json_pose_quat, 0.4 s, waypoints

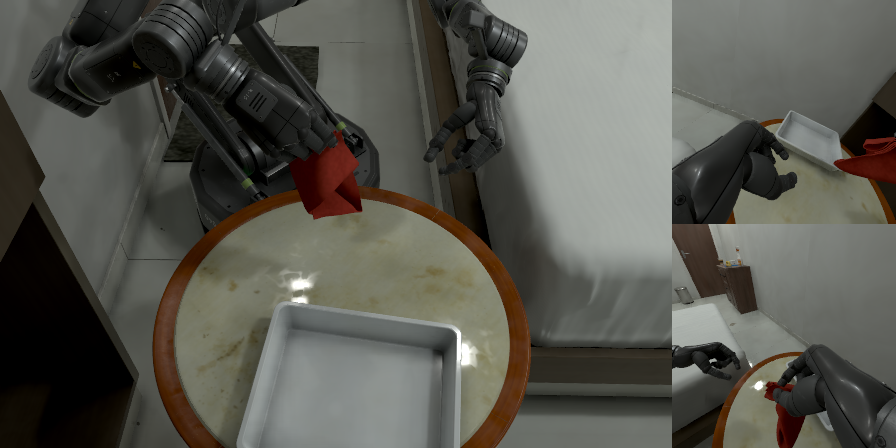R 503 -316 798, 11 61 -78, 99 -13 4, 0, tips 17 39 124, 17 56 124, 6 45 63, -10 43 56, -22 41 51. L 581 -152 705, -22 -80 -56, -96 27 -1, 10, tips 15 -28 125, 15 -64 125, 6 -44 74, -10 -41 66, -21 -39 59. Camera 931 -711 1274, -48 47 -74, 69 72 0
{"right": {"position": [0.503, -0.316, 0.798], "rotation": [0.204, -0.704, -0.629, -0.258], "gripper": 0.000, "thumb": [0.017, 0.039, 0.124], "index": [0.017, 0.056, 0.124], "middle": [0.006, 0.045, 0.063], "ring": [-0.010, 0.043, 0.056], "little": [-0.022, 0.041, 0.051]}, "left": {"position": [0.581, -0.152, 0.705], "rotation": [0.371, 0.532, -0.706, 0.285], "gripper": 0.010, "thumb": [0.015, -0.028, 0.125], "index": [0.015, -0.064, 0.125], "middle": [0.006, -0.044, 0.074], "ring": [-0.010, -0.041, 0.066], "little": [-0.021, -0.039, 0.059]}}

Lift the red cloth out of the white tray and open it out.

{"right": {"position": [0.527, -0.282, 0.817], "rotation": [0.232, -0.631, -0.702, -0.236], "thumb": [0.016, 0.052, 0.119], "index": [0.019, 0.044, 0.121], "little": [-0.021, 0.041, 0.051]}, "left": {"position": [0.560, -0.191, 0.747], "rotation": [0.440, 0.480, -0.674, 0.349], "gripper": 0.011, "thumb": [0.015, -0.029, 0.125], "ring": [-0.010, -0.041, 0.067], "little": [-0.021, -0.039, 0.060]}}
